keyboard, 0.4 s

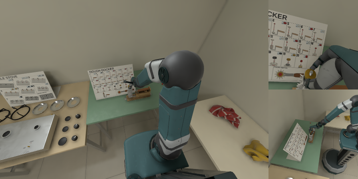R -40 590 535, -41 91 8, 18 -1 98, 13, tips 14 26 124, 15 64 125, 7 44 66. Base. Head -10 50. Camera 778, 0 77 64, 100 0 0

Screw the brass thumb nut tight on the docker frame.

> d3 f1 s1 i9 e15 j24 x13 middle 0 0 -1
